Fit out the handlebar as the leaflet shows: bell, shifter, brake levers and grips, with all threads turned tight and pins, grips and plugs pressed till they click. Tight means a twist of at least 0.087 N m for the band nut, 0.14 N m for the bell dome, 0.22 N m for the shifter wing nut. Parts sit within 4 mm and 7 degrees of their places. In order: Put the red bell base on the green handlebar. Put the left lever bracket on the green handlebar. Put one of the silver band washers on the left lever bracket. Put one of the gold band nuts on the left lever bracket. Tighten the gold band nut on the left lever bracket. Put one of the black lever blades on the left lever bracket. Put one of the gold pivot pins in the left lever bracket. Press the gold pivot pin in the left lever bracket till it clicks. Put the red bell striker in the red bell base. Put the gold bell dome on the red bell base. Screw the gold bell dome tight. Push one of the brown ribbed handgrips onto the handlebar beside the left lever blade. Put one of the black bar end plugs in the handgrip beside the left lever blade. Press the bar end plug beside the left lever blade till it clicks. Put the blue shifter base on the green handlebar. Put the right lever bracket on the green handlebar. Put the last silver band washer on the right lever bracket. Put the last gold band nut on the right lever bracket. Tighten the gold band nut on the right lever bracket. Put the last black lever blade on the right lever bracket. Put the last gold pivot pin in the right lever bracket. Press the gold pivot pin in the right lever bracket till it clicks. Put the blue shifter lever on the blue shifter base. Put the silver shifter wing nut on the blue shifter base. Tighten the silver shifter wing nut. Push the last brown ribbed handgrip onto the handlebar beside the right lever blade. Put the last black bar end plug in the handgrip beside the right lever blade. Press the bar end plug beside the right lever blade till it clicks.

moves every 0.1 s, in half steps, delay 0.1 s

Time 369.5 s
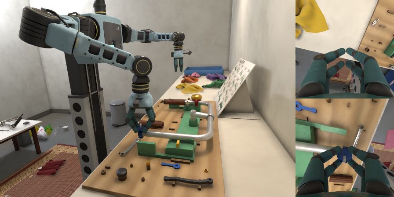C515 R490567403496600500401496513015t519484630i519515631m481515631r481484631e425481388 L554538574500600500494500400002t519511631i519493628m481491629r481511629e499477627

Ri501492497m501492497r501509497 Lt500478486i500529479m500530478r500469479
Ri501492497m501491497r501509497 Lt500474481i500535469m500536469r500463470
Rt499505498i501492497m501491497r501509497 Lt500480487i500527478m500528478r500471479
Ri502492497m502492497r502509497 Lt500487492i500519486m500521486r500479486
Ri502492497m502492497r502509497 Lt500493496i500511493m500513493r500488493
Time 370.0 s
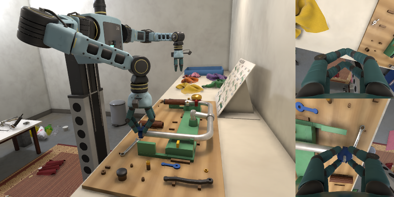C515 R490567403498600499401498513015t519484630i519515631m481515631r481484631e424480388 L554538574500600500494500400000t519507628i519498626m481496627r481505627e499477627

Ri502492497m502491497r502509497 Lt500499500i500502499m500504499r500497499
Ri502492497m502491497r502509497 Lt500504502i500494503m500495502r500505502
Ri501492497m502491497r501509497 Lt500504502i500494503
Ri501492497m501491497r501509497
